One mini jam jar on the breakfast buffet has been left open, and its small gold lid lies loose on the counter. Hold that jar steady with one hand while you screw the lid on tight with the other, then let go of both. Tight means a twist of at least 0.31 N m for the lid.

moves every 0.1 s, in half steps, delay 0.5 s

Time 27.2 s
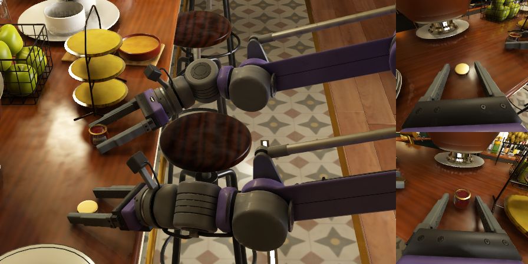C536 R443687507411533468466500594058e592636496 L445687458419537545548500588062e591633405

hold
L499492502500502500500
L499478502500504500500
L500458513500506500500
L500442530500508500500
L500438552500512500500
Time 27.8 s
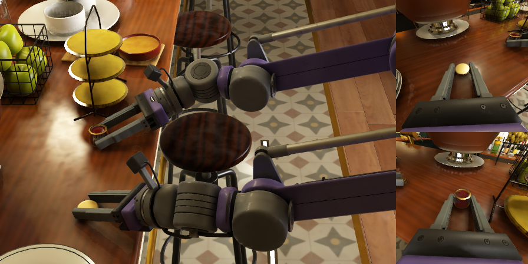C536 R443687507411533468466500594039e592636496 L445687458419537545548500588035e591633405

L497448571502514501500
L496462584502514501500
L496476593500514500500
L496488593500514500500
L497498596501512503500
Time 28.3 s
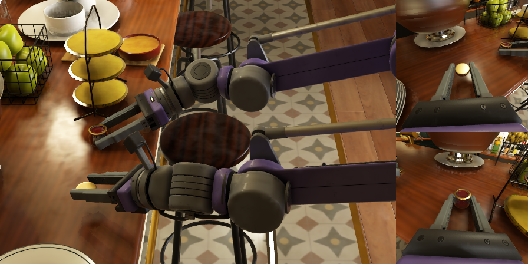C536 R443687507411533468466500594039e592636496 L445677462421538549553500585035e592633405

L499506592501512503500
L497512587500512500500
L497518575500512500500
L498520564500510500500
L500518547500508500500
